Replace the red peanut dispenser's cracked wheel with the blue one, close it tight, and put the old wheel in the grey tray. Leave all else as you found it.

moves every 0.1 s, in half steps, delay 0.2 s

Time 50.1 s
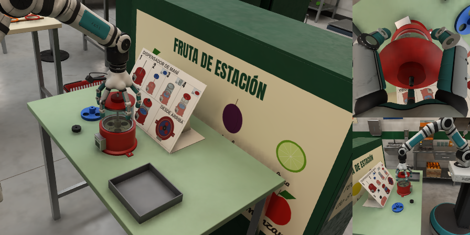C532 R461666525501600500560500580133t500425647i570477647m544560647r457559647l428477647e408552454

Rt500503500i496501500m497496500r503496500l504501500
Rt500503500i496501500m497497500r503496500l504501500
Rt500503500i495501500m497497500r503496500l504501500
Rt500504500i495501500m497496500r501500500l504501500
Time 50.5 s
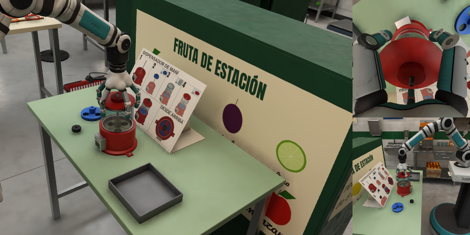C532 R461666525501600500560500580123t500428647i566479647m541556647r460555647l432478647e408552454

Rt500504500i500501500r500501500l504501500
R499498497t500504500i501500500m501500500l504502500
Rt500504500m501501500l499500500
Rt500504500i492503500m495493500r505493500l507502500
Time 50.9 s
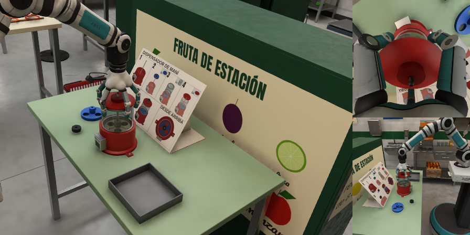C532 R461666525501600500560500580117t500433647i563479647m539553647r461554647l437479647e408552454

Rt500516499i474508498m484478498r515478498l525508498
Rt500528496i460513492m475465492r525465492l540513492
Rt500532495i456515489m473463489r527462489l544515489
hold
hold
Ri457514489
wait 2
R499478497
R499458497
R501446498
